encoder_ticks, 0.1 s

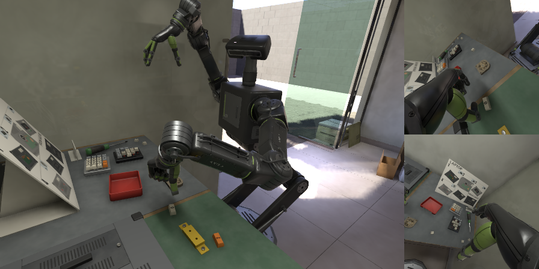R joints 152 6 -104 71 -63 88 -118, 427 34 400, 0 0 -100, 100 0 0, 96, tips 15 -12 123, 21 106 124, 4 106 125, -13 107 122, -28 104 102. L joints 62 53 -33 74 99 -105 -66, 486 357 74, 0 1 -100, -9 100 1, 28, tips 16 -17 107, 16 -77 108, 7 -44 74, -10 -40 66, -22 -39 60. Torso joints 310. Base. Camera 607 889 456, -35 -86 -37, -93 36 4
3772,2116,864,2858,1328,3048,702,96,15,-12,123,21,106,124,4,106,125,-13,107,122,-28,104,102,2755,2655,1676,2891,3177,856,1301,28,16,-17,107,16,-77,108,7,-44,74,-10,-40,66,-22,-39,60,310,0,0,2048

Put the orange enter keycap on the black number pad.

3771,2116,863,2859,1327,3047,702,96,15,-12,123,21,106,124,4,106,125,-13,107,122,-28,104,102,2753,2725,1658,2855,3227,823,1207,28,16,-17,107,15,-77,108,7,-44,74,-10,-40,66,-21,-39,60,310,0,0,2048
